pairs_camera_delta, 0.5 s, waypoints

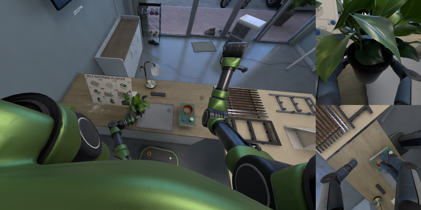R 438 -147 697, 11 69 72, -64 60 -47, 52, tips 0 -35 145, 12 34 147, -12 34 147. L -181 40 923, 35 -67 65, 93 32 -17, 78, tips 0 50 145, 12 -47 146, -12 -44 146. Base. Head 11 62. Camera 955, 0 -47 -88

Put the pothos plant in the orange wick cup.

R: position x=+0 y=+0 z=+0 grip=+1 thumb thumb_x=+0 thumb_y=+0 thumb_z=+0 index index_x=+0 index_y=+0 index_z=+0 middle middle_x=+0 middle_y=+0 middle_z=+0 | L: position x=+214 y=-23 z=-21 rotation rx=+0.0 ry=+11.9 rz=+21.2 grip=-14 thumb thumb_x=+0 thumb_y=-24 thumb_z=-2 index index_x=+0 index_y=+20 index_z=-2 middle middle_x=+0 middle_y=+20 middle_z=-3 | base forward=+0 left=+0 turn_left=+0.0
